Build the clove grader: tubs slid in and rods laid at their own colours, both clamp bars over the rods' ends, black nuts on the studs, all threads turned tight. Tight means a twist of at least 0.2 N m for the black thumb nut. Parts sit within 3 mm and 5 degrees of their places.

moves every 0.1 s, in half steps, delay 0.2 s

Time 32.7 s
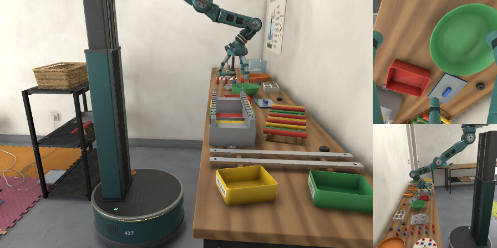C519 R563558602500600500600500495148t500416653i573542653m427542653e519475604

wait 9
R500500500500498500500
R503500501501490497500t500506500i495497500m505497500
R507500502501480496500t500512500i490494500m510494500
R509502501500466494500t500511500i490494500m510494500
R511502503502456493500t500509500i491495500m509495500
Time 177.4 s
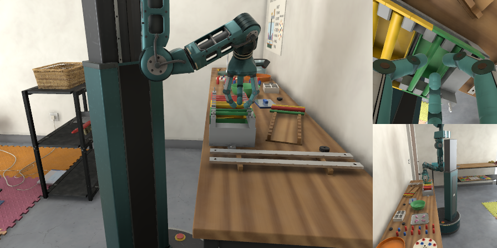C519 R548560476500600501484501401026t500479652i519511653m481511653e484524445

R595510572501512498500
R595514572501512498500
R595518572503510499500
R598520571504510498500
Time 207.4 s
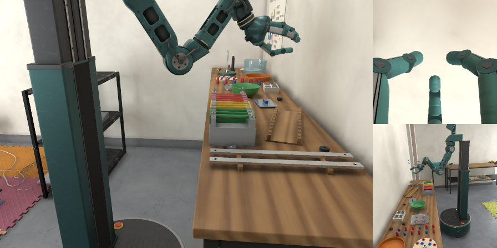C519 R590511485595527483524405481039t500472653i524514653m476514653e495525482

R526536450454476519500
R519554461456472525500
R514560463459470526500
R505564462460468530500
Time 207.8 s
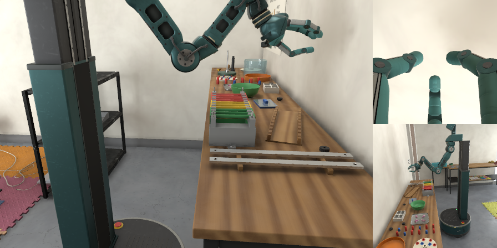C519 R597514470594531488533407518039t500472653i524514653m476514653e499524478

R497566458461468534500
R492566456464468535500
R486570456466468536500
R479570455469468537500
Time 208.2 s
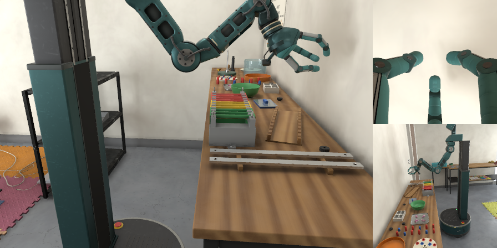C519 R597531460585552499544430556039t500472653i524514653m476514653e500523474

R472568453472468540500
R465566451475468541500
R458566450476468543500
R451564450478468544500
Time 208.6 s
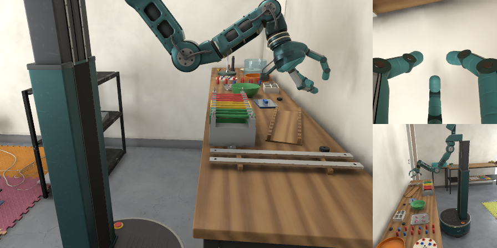C519 R592545452569572503544454577039t500472653i524514653m476514653e501522470

R447558449480468544500
R440554448483468545500
R436550449485468546500
R434546450488468547500
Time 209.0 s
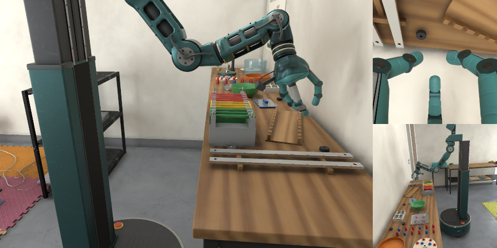C519 R579560439537593504532483593039t500472653i524514653m476514653e501521466

R435538452491470544500
R445528463494478536500
R460518474495484526500
R480508486497492514500
